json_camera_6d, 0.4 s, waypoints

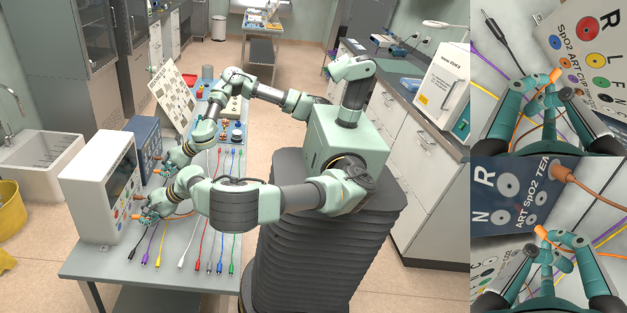R -282 57 1103, -73 52 44, 68 63 38, 15, tips 0 28 103, 9 0 144, -9 1 144. L -296 193 910, -74 52 43, -67 -63 -39, 15, tips 0 -29 103, 9 -2 145, -9 -2 145. Base. Camera 1614, 7 -81 -58
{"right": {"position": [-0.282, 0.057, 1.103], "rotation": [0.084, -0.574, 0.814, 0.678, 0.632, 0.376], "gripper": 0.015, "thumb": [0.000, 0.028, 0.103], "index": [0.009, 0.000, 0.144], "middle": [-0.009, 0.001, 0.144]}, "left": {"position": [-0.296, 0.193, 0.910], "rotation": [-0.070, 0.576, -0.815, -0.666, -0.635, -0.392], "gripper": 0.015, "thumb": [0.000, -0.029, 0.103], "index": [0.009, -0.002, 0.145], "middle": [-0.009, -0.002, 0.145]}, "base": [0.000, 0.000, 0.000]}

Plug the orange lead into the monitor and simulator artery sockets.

{"right": {"position": [-0.299, 0.057, 1.105], "rotation": [0.085, -0.576, 0.813, 0.689, 0.623, 0.369], "gripper": 0.000, "thumb": [0.000, 0.029, 0.102], "index": [-0.006, 0.000, 0.136], "middle": [0.005, 0.000, 0.137]}, "left": {"position": [-0.314, 0.191, 0.911], "rotation": [-0.072, 0.574, -0.815, -0.685, -0.623, -0.378], "gripper": 0.013, "thumb": [0.000, -0.029, 0.103], "index": [-0.007, -0.001, 0.137], "middle": [0.007, -0.001, 0.137]}, "base": [0.000, 0.000, 0.000]}
